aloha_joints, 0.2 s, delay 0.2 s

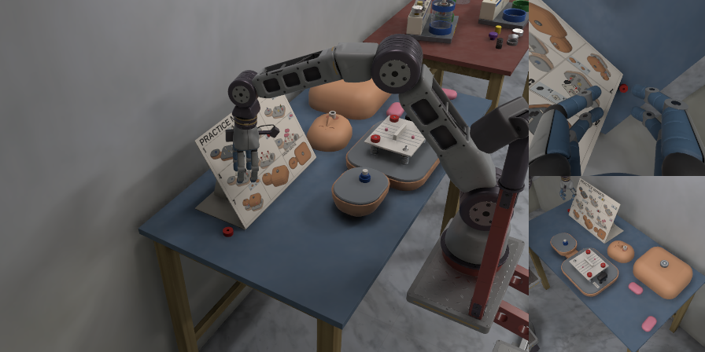R joints -17 30 81 5 65 -119, 905 207 188, 4 10 -99, -70 71 4, 42, tips 18 -29 146, 18 29 147, -18 29 147, -18 -29 147. Torso joints 311. Base. Camera 129 1196 1108, 47 -65 -60, -83 -55 -5
[-0.303, 0.530, 1.414, 0.089, 1.137, -2.075, 0.33, 0.018, -0.029, 0.146, 0.018, 0.029, 0.147, -0.018, 0.029, 0.147, -0.018, -0.029, 0.147, 0.311, 0.000, 0.000, 0.000]

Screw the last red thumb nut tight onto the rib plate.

[-0.383, 0.643, 1.250, 0.086, 1.189, -2.505, 0.34, 0.018, -0.029, 0.146, 0.018, 0.029, 0.147, -0.018, 0.029, 0.147, -0.018, -0.029, 0.146, 0.311, 0.000, 0.000, 0.000]
